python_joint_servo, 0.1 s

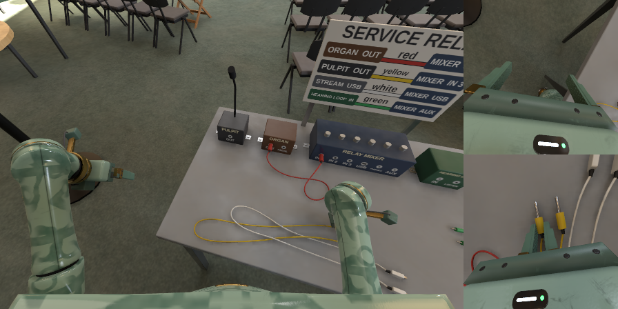R joints -5 0 4 115 22 -131 131, 299 -352 16, -4 -43 -90, -100 7 1, 14. L joints 7 10 16 123 63 -131 39, 417 354 133, 42 0 -91, -1 -100 -1, 110. Torso joints 408. Base. Head 0 52. Camera 118 0 618, 61 0 -79, 0 -100 0
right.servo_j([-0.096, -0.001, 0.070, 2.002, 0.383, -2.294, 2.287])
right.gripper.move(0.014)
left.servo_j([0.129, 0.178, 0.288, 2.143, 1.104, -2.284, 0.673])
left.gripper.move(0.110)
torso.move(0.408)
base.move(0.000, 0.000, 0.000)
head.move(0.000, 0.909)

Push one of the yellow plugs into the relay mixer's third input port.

right.servo_j([-0.084, -0.031, 0.090, 2.042, 0.385, -2.345, 2.270])
right.gripper.move(0.000)
left.servo_j([0.129, 0.179, 0.289, 2.142, 1.105, -2.283, 0.672])
